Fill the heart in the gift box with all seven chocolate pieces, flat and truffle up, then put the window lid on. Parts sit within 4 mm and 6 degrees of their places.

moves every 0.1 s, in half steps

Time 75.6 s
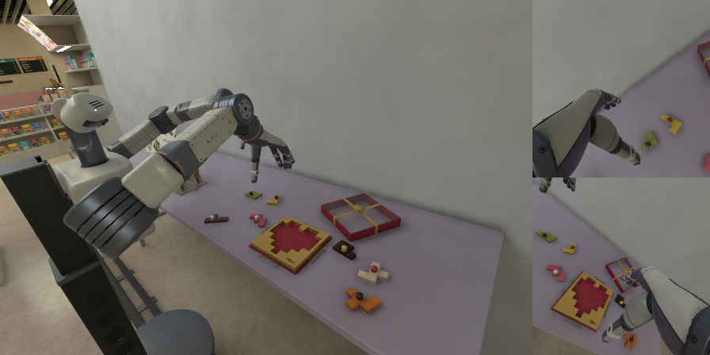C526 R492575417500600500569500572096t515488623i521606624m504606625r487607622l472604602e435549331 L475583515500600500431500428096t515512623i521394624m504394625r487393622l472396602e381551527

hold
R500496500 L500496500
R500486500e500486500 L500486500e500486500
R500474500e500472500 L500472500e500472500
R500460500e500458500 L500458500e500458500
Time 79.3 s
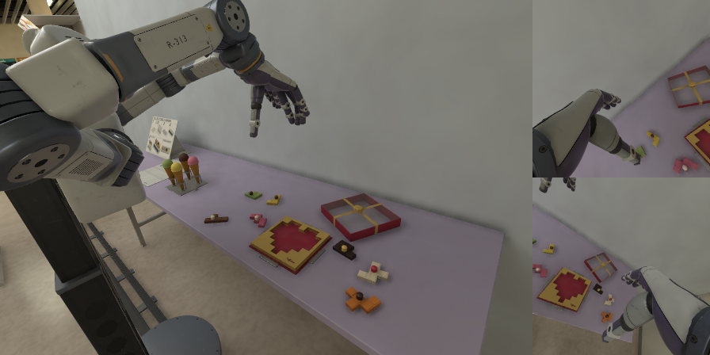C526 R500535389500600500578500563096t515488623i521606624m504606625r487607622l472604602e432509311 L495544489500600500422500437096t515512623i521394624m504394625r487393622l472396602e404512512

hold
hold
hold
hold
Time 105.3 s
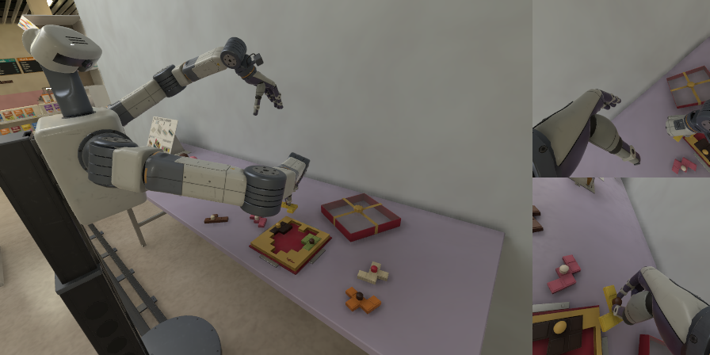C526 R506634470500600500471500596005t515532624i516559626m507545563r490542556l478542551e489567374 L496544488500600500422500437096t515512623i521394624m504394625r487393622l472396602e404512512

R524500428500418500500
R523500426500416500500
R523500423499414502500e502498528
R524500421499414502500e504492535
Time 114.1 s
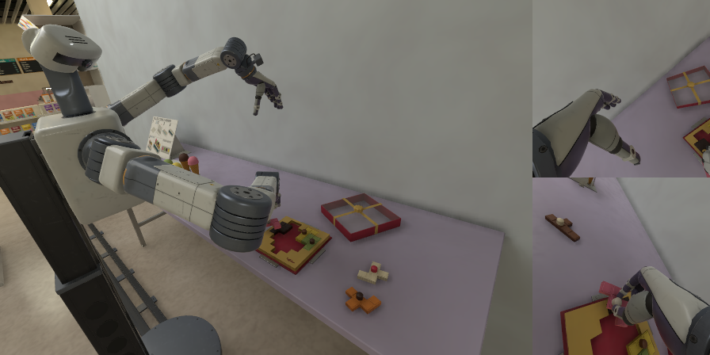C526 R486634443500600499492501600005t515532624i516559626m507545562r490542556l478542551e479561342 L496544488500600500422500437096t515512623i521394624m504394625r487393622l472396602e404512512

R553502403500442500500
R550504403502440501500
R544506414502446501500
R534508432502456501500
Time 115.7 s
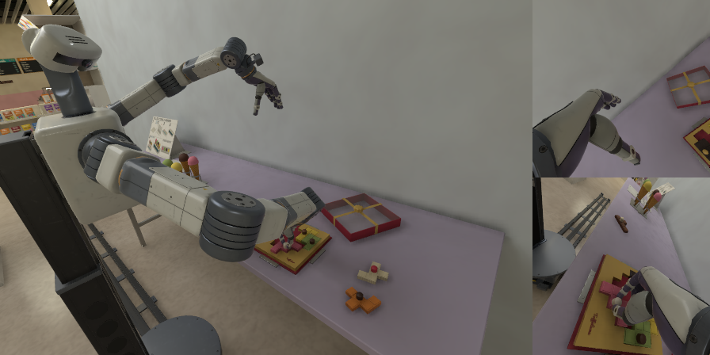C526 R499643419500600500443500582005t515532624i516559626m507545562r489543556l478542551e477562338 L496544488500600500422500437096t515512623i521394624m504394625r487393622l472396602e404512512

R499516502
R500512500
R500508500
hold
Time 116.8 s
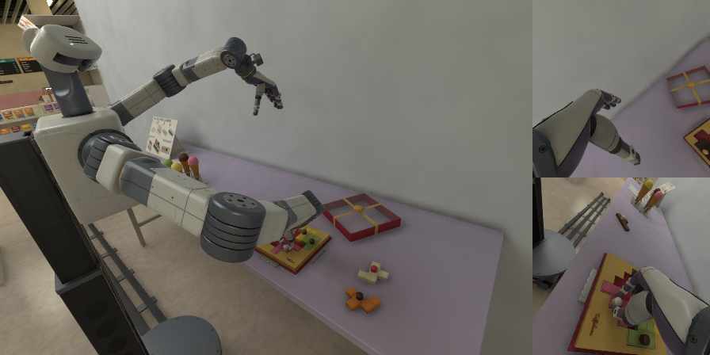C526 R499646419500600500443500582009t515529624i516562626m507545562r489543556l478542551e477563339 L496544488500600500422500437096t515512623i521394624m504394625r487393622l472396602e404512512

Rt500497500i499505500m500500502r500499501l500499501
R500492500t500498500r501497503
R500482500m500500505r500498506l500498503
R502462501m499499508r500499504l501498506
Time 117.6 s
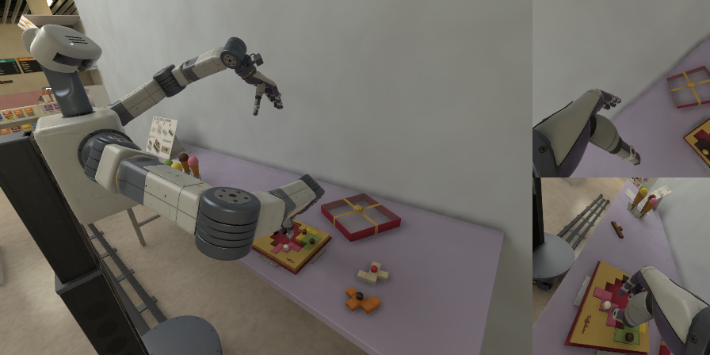C526 R499632419501600500443500582014t515527624i515567626m506544572r490540563l478540558e476559336 L496544488500600500422500437096t515512623i521394624m504394625r487393622l472396602e404512512

R500468500m500500502r500500502
R500486500m500500502r500500502l501500501
Rr500500502
hold
Rl500499501
hold
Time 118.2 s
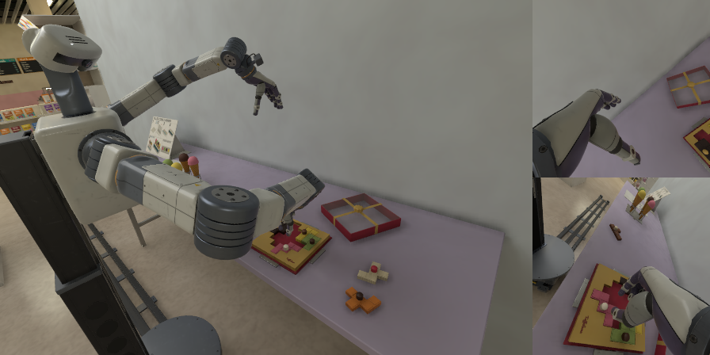C526 R499629419500600500443500582013t515527624i515567626m506543574r490540566l479539559e475558335 L496544488500600500422500437096t515512623i521394624m504394625r487393622l472396602e404512512

R500494500e503488503 L500494500
R500482500e502474501 L500482500e500482500
R500464500e502460501 L500464500e500464500
R500454500e500454500 L500454500e500454500
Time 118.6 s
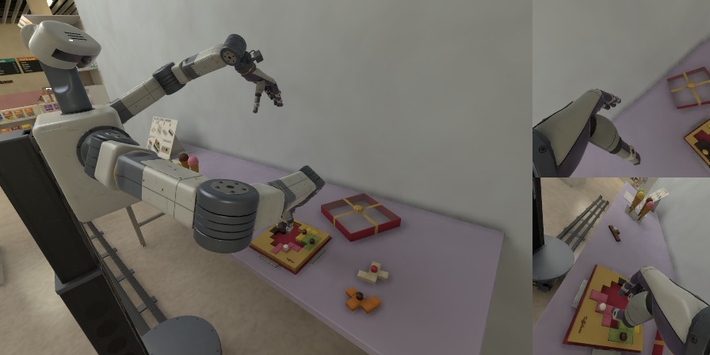C526 R499626419500600500443500582013t515527624i515567626m506543574r490540566l478539560e476554335 L496541489500600500422500437096t515512623i521394624m504394625r487393622l472396602e404509512

R500454500e500454500 L498454499e500454500
R500468500e502466501 L500468500e500466500
R500486500 L500486500
hold
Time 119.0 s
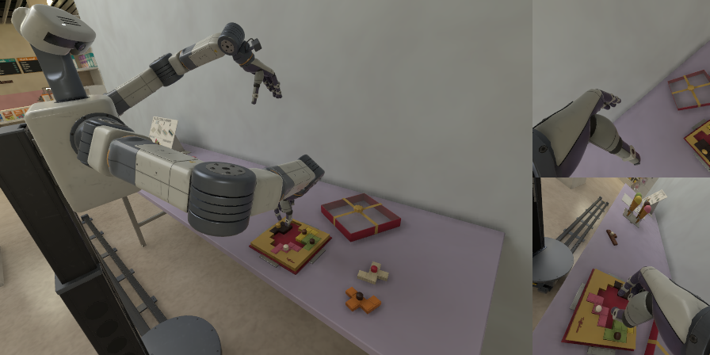C526 R499619419500600500443500582013t515527624i515567626m506543574r490540566l478539560e476547335 L495534488500600500422500437096t515512623i521394624m504394625r487393622l472396602e404502512

hold
hold
hold
R491500505500496500500
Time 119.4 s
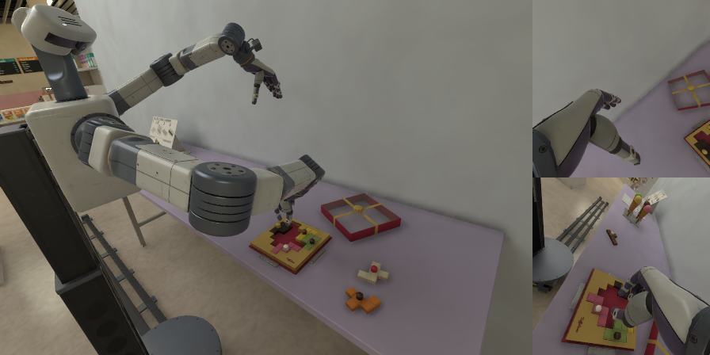C526 R499619419500600500443500582013t515527624i515567626m506543574r490540566l478539560e476547335 L496534488500600500422500437096t515512623i521394624m504394625r487393622l472396602e404502512

R481504513500492500500
R463512529500486500500
R447518544500480500500
R426522560500472500500
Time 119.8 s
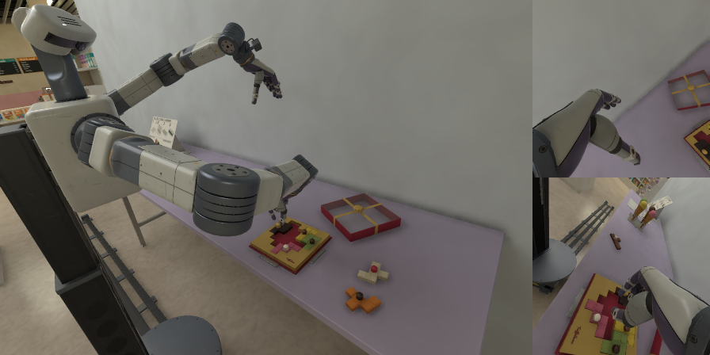C526 R493621424500600500437500577013t515527624i515567626m506543574r490540566l478539560e477549338 L496534488500600500422500437096t515512623i521394624m504394625r487393622l472396602e404502512

R408526572500464500500
R399528580500460500500e529536568
R394530583500458500500e530538583
R395530584500458500500e527542593
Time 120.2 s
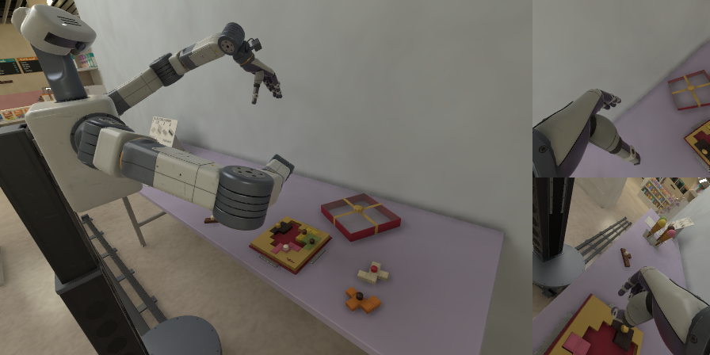C526 R474626438500600500419500559013t515527624i515567626m506543574r490540566l478539560e482556350 L496534488500600500422500437096t515512623i521394624m504394625r487393622l472396602e404502512

R394532583500458500500e522546602
R394532583500460500500e517546611
R394530583500460500500e509544617
R392528585502458501500e500544628
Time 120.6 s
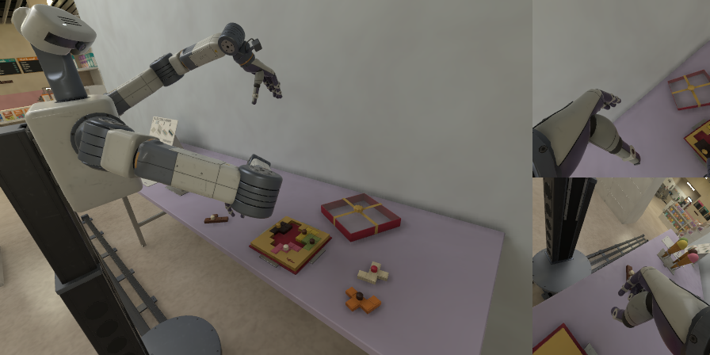C526 R454632454501600499406501535013t515527624i515567626m506543574r490540566l478539560e486564371 L496534488500600500422500437096t515512623i521394624m504394625r487393622l472396602e404502512

R394524586502458501500
R395520584500458500500
R398516581500460500500
R415518567500468500500
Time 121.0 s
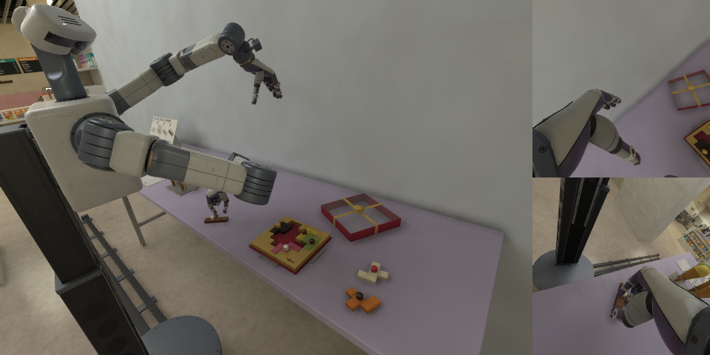C526 R433637470500600500400500507013t515527624i515567626m506543574r490540566l478539560e482572397 L496534488500600500422500437096t515512623i521394624m504394625r487393622l472396602e404502512

R433524551500476500500e469520586
R463526529500486500500e478512552
R483522511502492501500
R497514503
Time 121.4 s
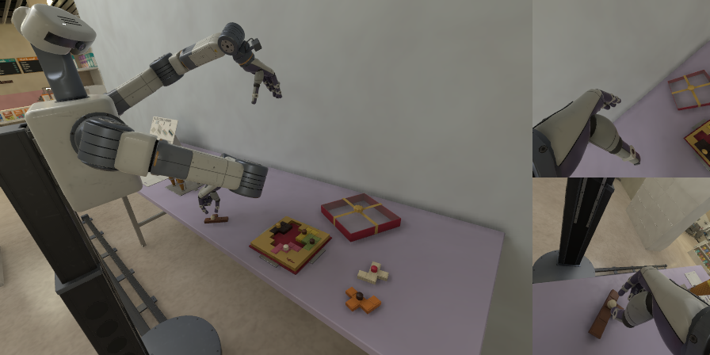C526 R424641478500600499400500495013t515527624i515567626m506543574r490540566l478539560e477575409 L495534489500600500422500437096t515512623i521394624m504394625r487393622l472396602e404502512

hold
hold
hold
R500506500
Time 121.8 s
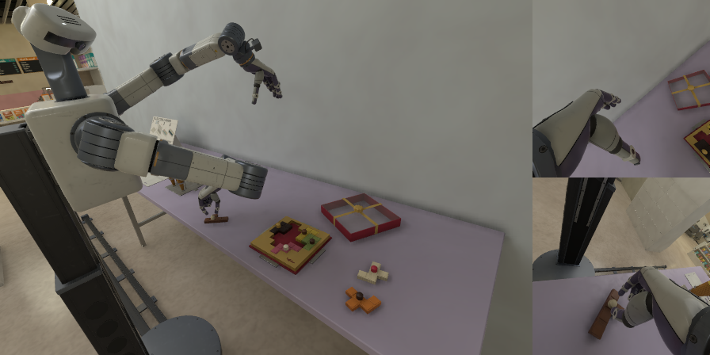C526 R424642478500600500400500495013t515527624i515567626m506543574r490540566l478539560e477576409 L496534488500600500422500437096t515512623i521394624m504394625r487393622l472396602e404502512

R500514500
R500522500
R499524502t500505500i501493500
R500522500
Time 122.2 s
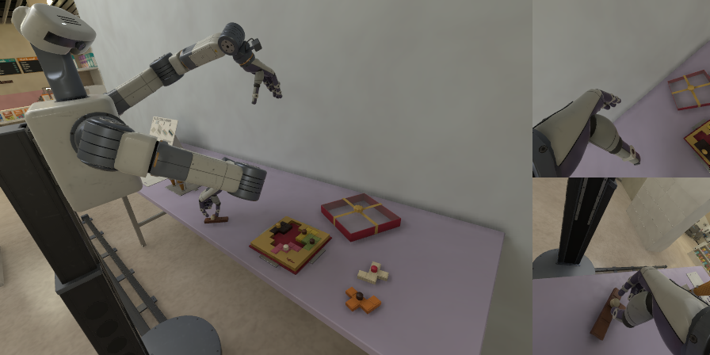C526 R424645478500600500400500495012t515528624i515566626m506543574r490540566l478539560e476577409 L496534488500600500422500437096t515512623i521394624m504394625r487393622l472396602e404502512

R500516500i501493499
Rt500504500i501493499
Rt500502499i500496499
Rt501507498i501492498m500500499r500500499l501501498
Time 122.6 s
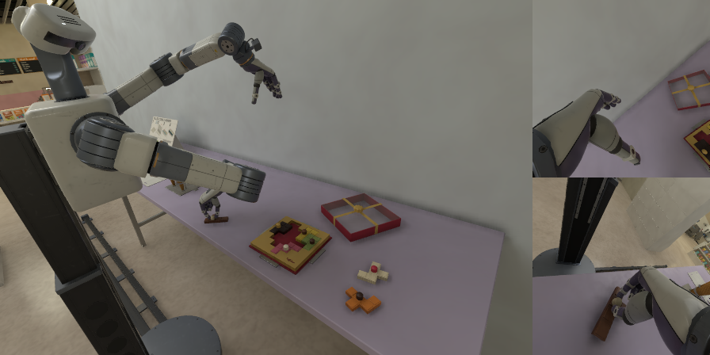C526 R424647478500600500400500495006t515531625i516560626m506544574r490540566l478539560e475578410 L496534488500600500422500437096t515512623i521394624m504394625r487393622l472396602e404502512

Rt501512496i502488496m500500497r500500497
Rt501513496i502487496l501500497
Rt501514496m500500497r500500497l501500497
Rt501513496m500500497r500500497
Rm500500497r500500497l500500498
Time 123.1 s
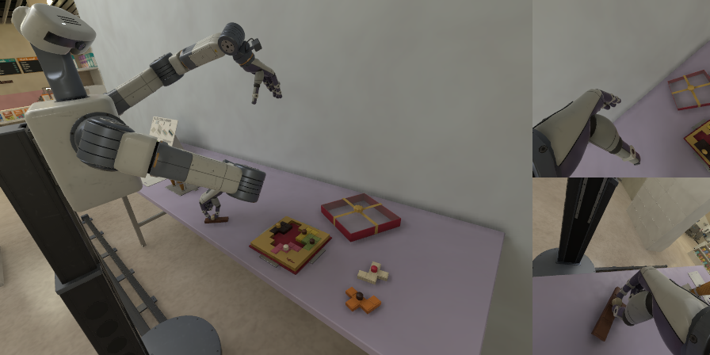C526 R424647478500600500400500495005t515532624i516559626m507544570r490540562l479539556e475578409 L496534488500600500422500437096t515512623i521394624m504394625r487393622l472396602e404502512

Rm500500497r500500497l500500498
R500496500
R500488500m500500497r500501497l500501498
R503472500
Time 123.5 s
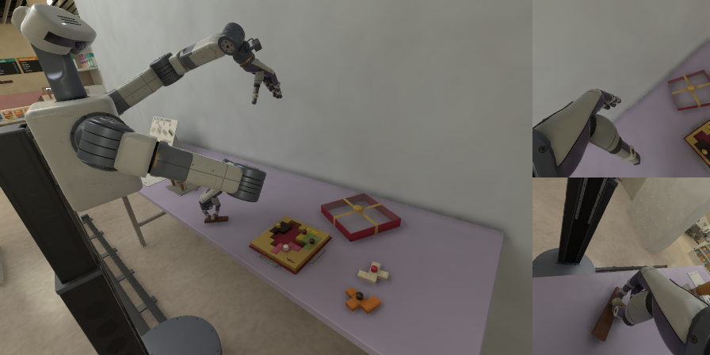C526 R424646478500600500400500495005t515532624i516559626m507544566r490540558l479540553e475578409 L496534488500600500422500437096t515512623i521394624m504394625r487393622l472396602e404502512

R509454495500502500500
R531442482500508500500m500500497r500501498l500501498
R564442465500518500500e540460437
R595456446498526499500e543460408
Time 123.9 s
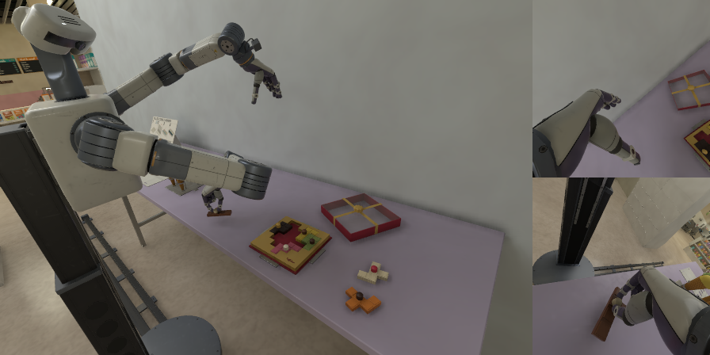C526 R432636473500600500400500502005t515532624i516559626m507544563r490541556l478541551e480573403 L495534489500600500422500437096t515512623i521394624m504394625r487393622l472396602e404502512

R613474433500530500500m500501499r499502499l500501499e536464392
R620490429500532500500e524472384
R623498428500532500500e513474391
R622500430500532500500e506476400
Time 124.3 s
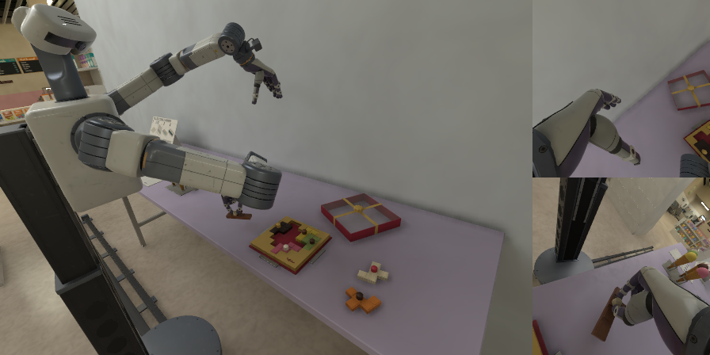C526 R455634460500600500403500523005t515532624i516559626m507545563r490543556l478542551e486567382 L496534488500600500422500437096t515512623i521394624m504394625r487393622l472396602e404502512

R622502430500532500500e501476409
R620500431500532500500e497476419
R622500430498532499500e494476430
R622500430498532499500e492478438
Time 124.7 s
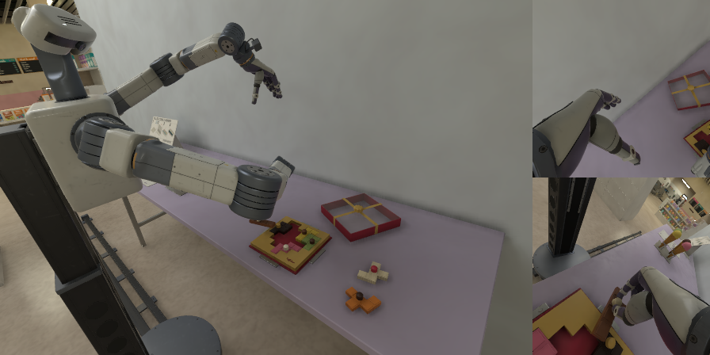C526 R479634446500600500410500544005t515532624i516559626m507545563r490543556l478542551e485562365 L496534488500600500422500437096t515512623i521394624m504394625r487393622l472396602e404502512

R619502430498532499500e493482450
R608504437500530500500e492488460
R591506448500524500500e495492475
R566510462500518500500
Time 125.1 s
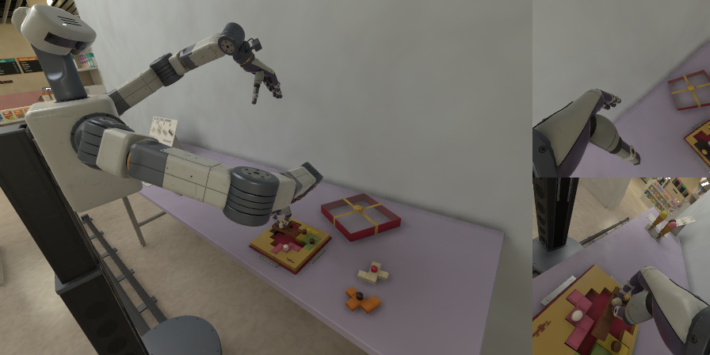C526 R499635435500600500420500560005t515532624i516559626m507545563r490543556l478542551e484560357 L496534488500600500422500437096t515512623i521394624m504394625r487393622l472396602e404502512

R543512476498510499500
R522510487498506499500
R508506496
hold
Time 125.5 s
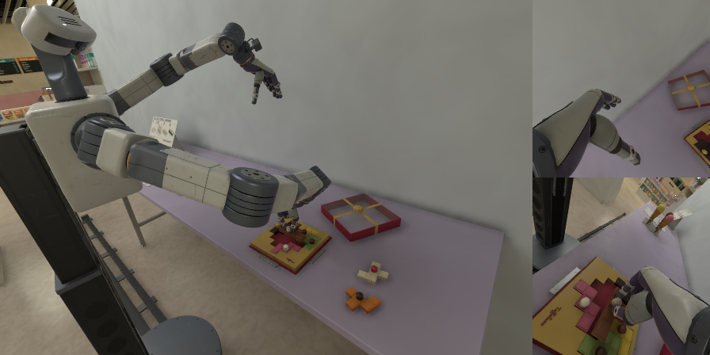C526 R503636433500600500422500563005t515532624i516559626m507545563r490543556l478542551e484560357 L496534488500600500422500437096t515512623i521394624m504394625r487393622l472396602e404502512

hold
hold
R500508500500498500500
R500518500
R499526502
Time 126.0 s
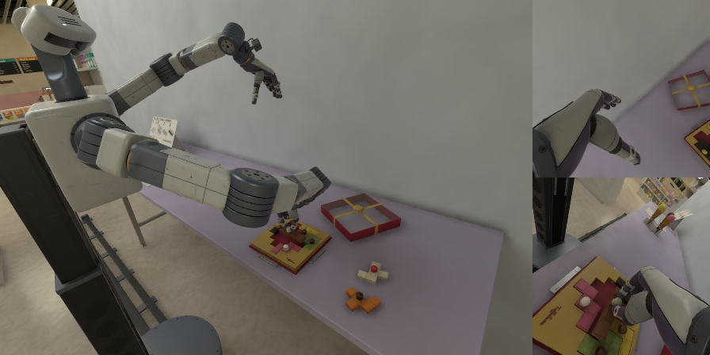C526 R503638433500600500422500562005t515532624i516559626m507545563r490543556l478542551e484561357 L496534488500600500422500437096t515512623i521394624m504394625r487393622l472396602e404502512

R500526500
R500524500
R500520500
R500516500
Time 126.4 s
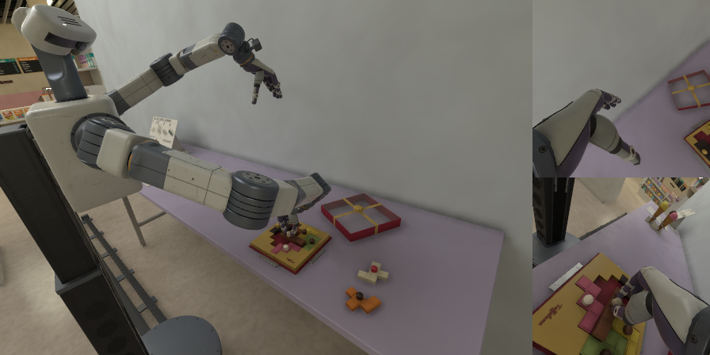C526 R503643433500600500422500562005t515532624i516559626m507545563r490543556l478542551e483563359 L496534488500600500422500437096t515512623i521394624m504394625r487393622l472396602e404502512

R500516500
R500512500
R500510500
hold
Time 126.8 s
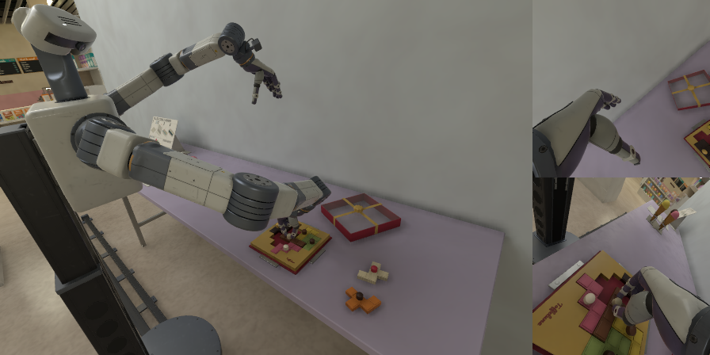C526 R503645433500600500422500562005t515532624i516559626m507545563r490543556l478542551e483564360 L496534488500600500422500437096t515512623i521394624m504394625r487393622l472396602e404502512

hold
hold
Rt501507498i501494498
Rt500499500i500499500
Rt500498500i500502500
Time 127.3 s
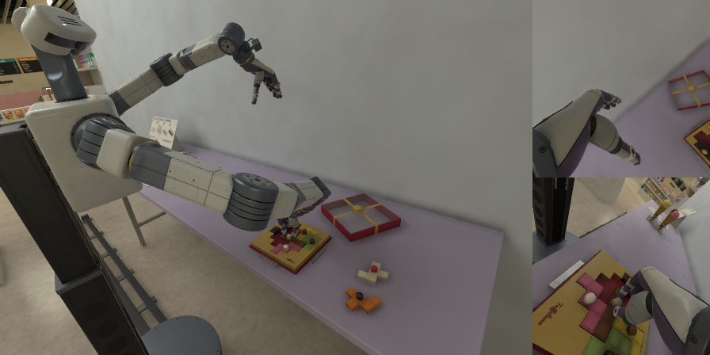C526 R503645433500600500422500562006t515531624i516559626m507545563r490543556l478542551e483564360 L496534488500600500422500437096t515512623i521394624m504394625r487393622l472396602e404502512

Rt500498500i500503500
hold
hold
R500496500t500498500i499505500m500500502r500499502l500499501
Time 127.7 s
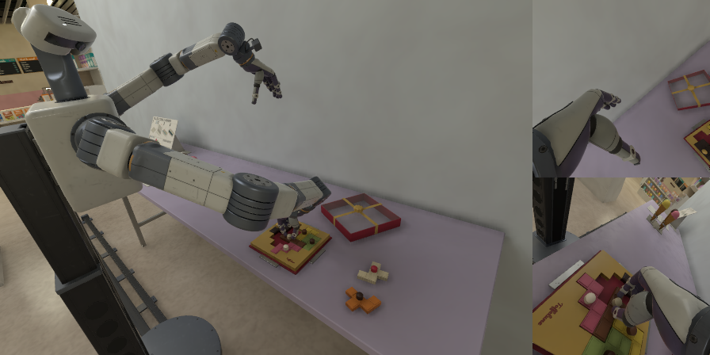C526 R503645433500600500422500562010t515529624i516562626m507545563r490543556l478542551e483564360 L496534488500600500422500437096t515512623i521394624m504394625r487393622l472396602e404502512

R500488500m500500504r500498506l501498505
R504474498500502500500m500497506r500499505l500498504
R512458492500508500500m500499507r500499503l501498506
R533454476500526500500m499501504r501498503
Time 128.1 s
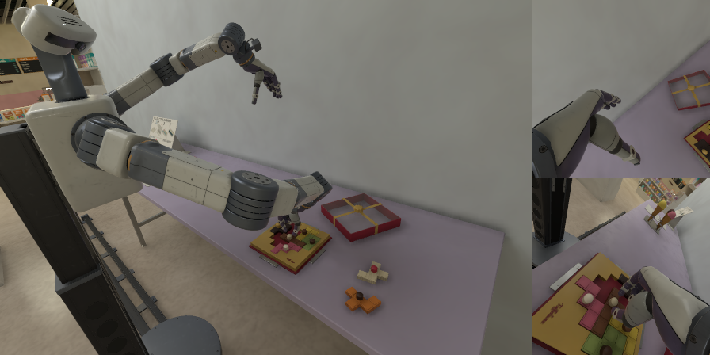C526 R504640432500600500424500565013t515527624i515567626m507543570r490541561l478539556e483562358 L496534489500600500422500437096t515512623i521394624m504394625r487393622l472396602e404502512

R564464452502552501500m499501504r501498504l501499504e490468447
R591480433502574501500r500499503e483468439
R605492421500584500500m500500502
R611498418500588500500m500500502r500501501
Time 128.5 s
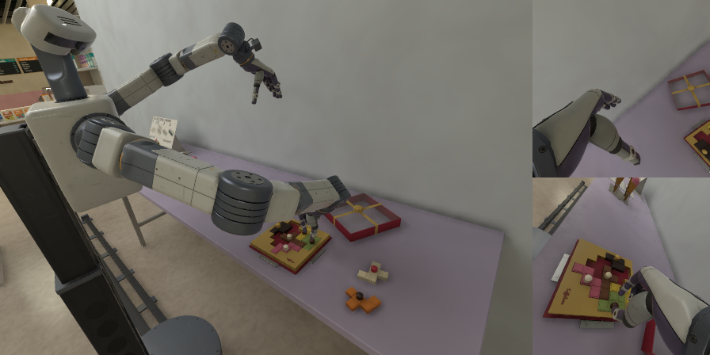C526 R522636419500600500463500593013t515527624i515567626m506544572r490539564l479539559e481557348 L496534488500600500422500437096t515512623i521394624m504394625r487393622l472396602e404502512

R609500420500586500500r500501501
R608500421501586498500r500501501
R608500421498586499500m500500501r500500501
R608502421498588499500e493488486
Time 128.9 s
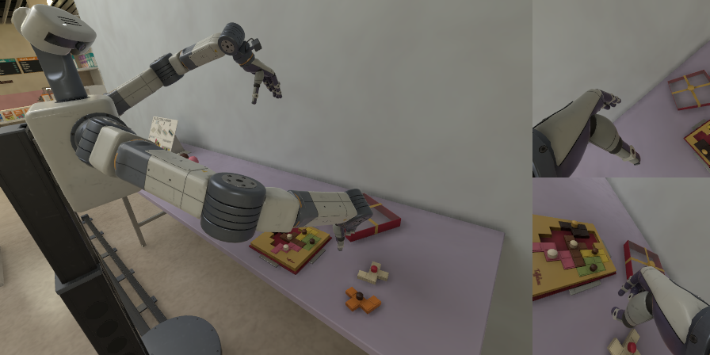C526 R543636404499600500519500598013t515527624i515567626m506544574r490540566l479539559e478555341 L496534488500600500422500437096t515512623i521394624m504394625r487393622l472396602e404502512

R604506423498584499500e501492498
R593514429500576497500e505498507
R576524444500560497500e509508518
R551528464498540499500
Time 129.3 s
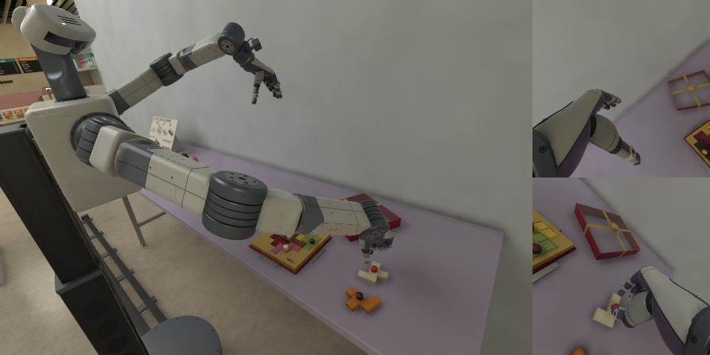C526 R560639391500600500562500579013t515527624i515567626m506543574r490540566l479539559e479555342 L496534488500600500422500437096t515512623i521394624m504394625r487393622l472396602e404502512

R528528482498522499500
R509520495
R502512501500502500500
hold
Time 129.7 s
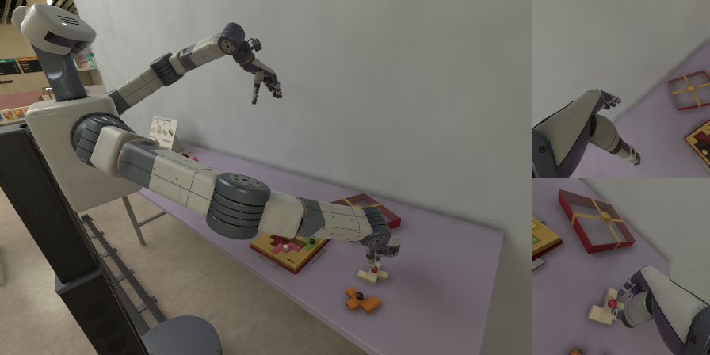C526 R562642390500600500567500574013t515527624i515567626m506543574r490540566l479539559e479557345 L496534488500600500422500437096t515512623i521394624m504394625r487393622l472396602e404502512

R500500500
hold
R500500500
R500508500
R500516500
R500524500
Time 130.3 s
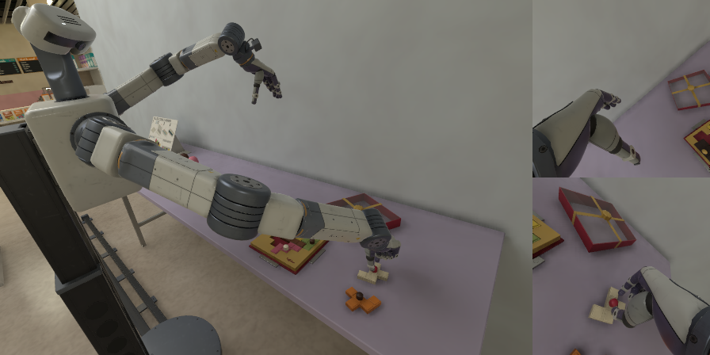C526 R562644390500600500567500574013t515527624i515567626m506543574r490540566l479539559e479558346 L496534488500600500422500437096t515512623i521394624m504394625r487393622l472396602e404502512

R502524501t501504500i501493499
R502522501
R500514500t500504500
R500508500t500503500i500496500
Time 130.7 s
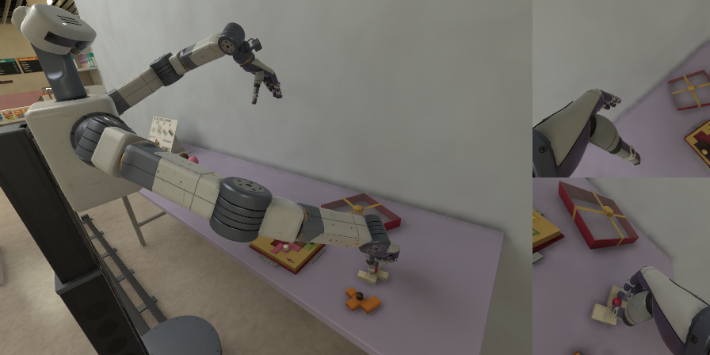C526 R562647390500600500567500574007t515531624i516561625m506544574r490540566l479539559e480561348 L496534488500600500422500437096t515512623i521394624m504394625r487393622l472396602e404502512

Rt500499500i500501500
R500502500t500504499i500496499m500500499r500500499
Rt501509497i501492497m500500497r500500497l501501498
Rt501512496i501489496
Rt501511497m500500497r500500497l501500497
Rt501511497i502489497m500500497r500500497l500500497
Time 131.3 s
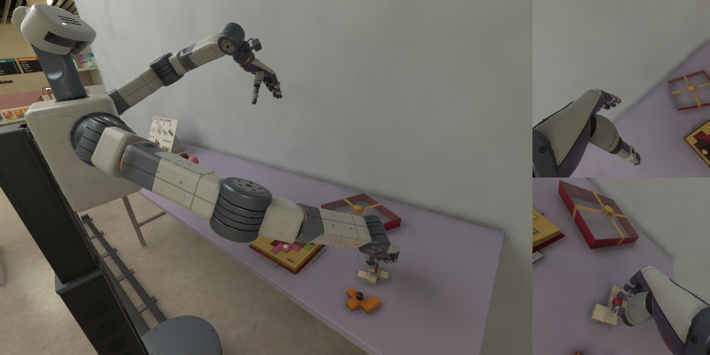C526 R562648390500600500567500574005t515532624i516560625m506544571r490540563l479539557e480561348 L496534488500600500422500437096t515512623i521394624m504394625r487393622l472396602e404502512

Rm500500497
Rm500500497r500500497l500500498
R500496500m500500497r500500497l500501498
R500490500
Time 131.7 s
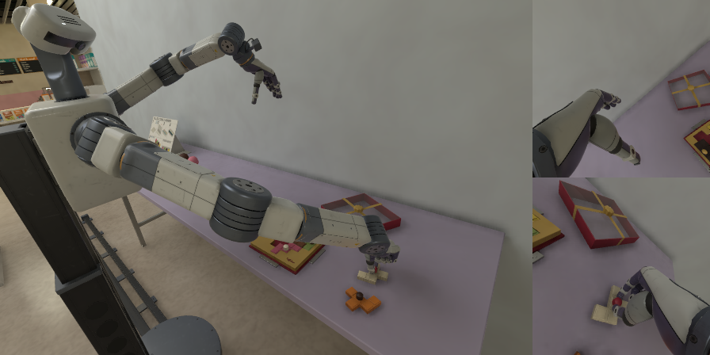C526 R562647390500600500567500574005t515532624i516559625m506544568r491540559l479540554e480561348 L496534488500600500422500437096t515512623i521394624m504394625r487393622l472396602e404502512

R499474502498502499500m500500497r500501498l500501498
R495458503498504499500
R487450510500512500500m500500497r499501499l500501498
R473456517500522500500e495442462
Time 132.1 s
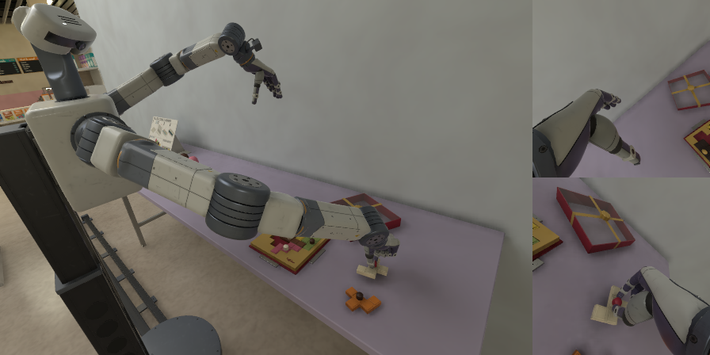C526 R561641390500600499569500572005t515532624i516559625m506544565r490541558l479541552e479556344 L496534488500600500422500437096t515512623i521394624m504394625r487393622l472396602e404502512

R461464525500528500500m500501498r499501499
R457470526502530501500
R456478528502532501500
R456490528502534501500r500502499e494474485
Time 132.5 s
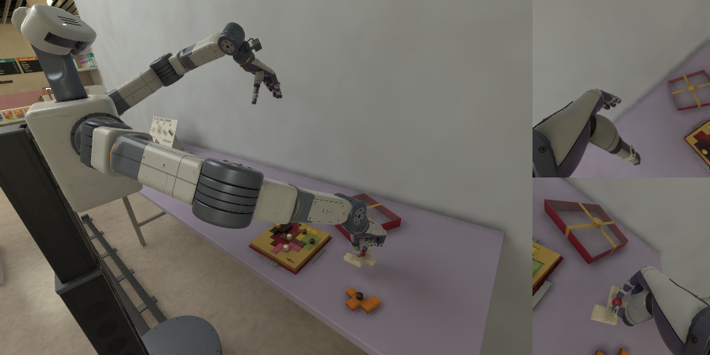C526 R553635395500600500582500558005t515532624i516559625m506545563r490541557l478541551e477546337 L496534488500600500422500437096t515512623i521394624m504394625r487393622l472396602e404502512

R456496528500534500500e498484493
R458496528500534500500
R458496528500534500500
R442498538500544500500
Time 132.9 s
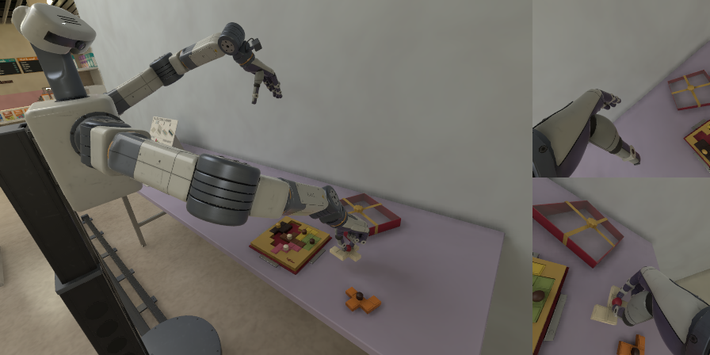C526 R545634400500600500592500538005t515532624i516559625m506545563r490543556l478541551e477544336 L496534488500600500422500437096t515512623i521394624m504394625r487393622l472396602e404502512

R422498552500560500500
R405498564500574500500
R398498568500580500500
R394500570500582500500e538534579
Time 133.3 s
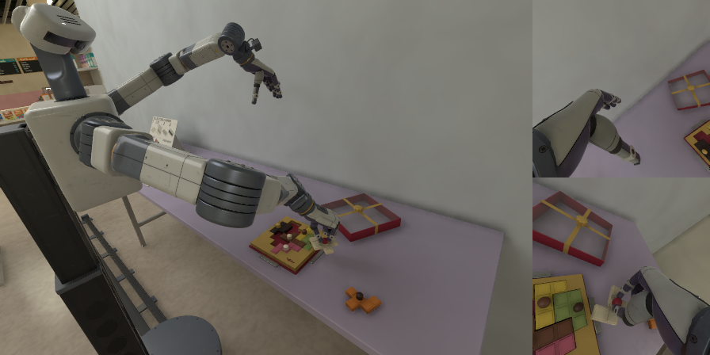C526 R528634411500600500600500495005t515532624i516559625m506545563r490543556l478541551e479548341 L496534488500600500422500437096t515512623i521394624m504394625r487393622l472396602e404502512

R391500570500584500500
R390502569499584502500
R392504569499580502500
R404506561497570503500
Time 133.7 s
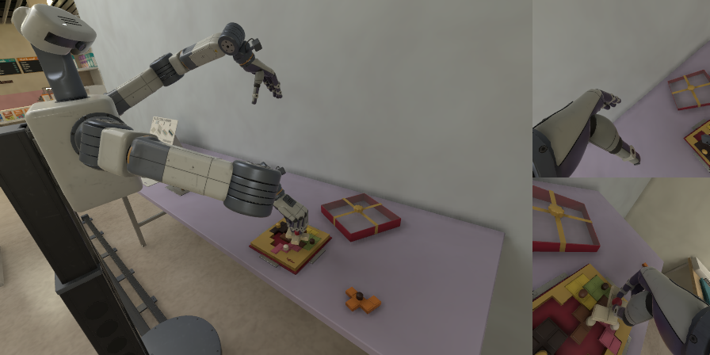C526 R507634424501600501583500444005t515532624i516559625m506545563r490543556l478541551e486557360 L496534488500600500422500437096t515512623i521394624m504394625r487393622l472396602e404502512

R421510551497560503500e507546592
R442512535497544503500e502532567
R465514523499528502500
R483512511
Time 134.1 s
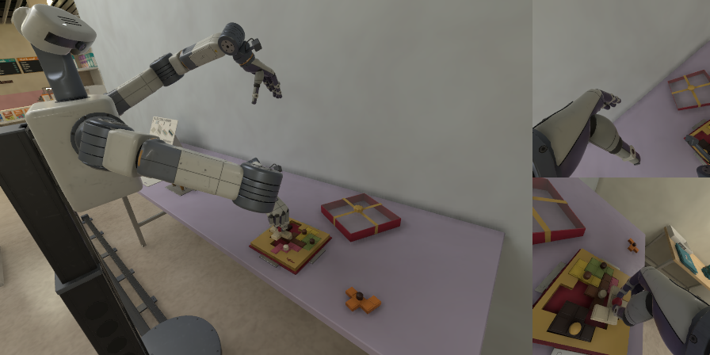C526 R495636432500600500561499421005t515532624i516559625m506545563r490543556l478541551e486564374 L496534489500600500422500437096t515512623i521394624m504394625r487393622l472396602e404502512

R492508504502506501500
hold
hold
hold
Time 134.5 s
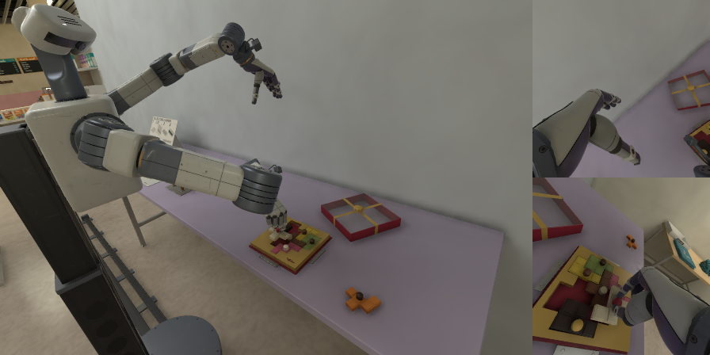C526 R494637432500600500559500419005t515532624i516559625m506545563r490543556l478541551e486565375 L496534488500600500422500437096t515512623i521394624m504394625r487393622l472396602e404502512

R500508500
R501518498500502500500
R500524500t502511497
R500524500500502500500
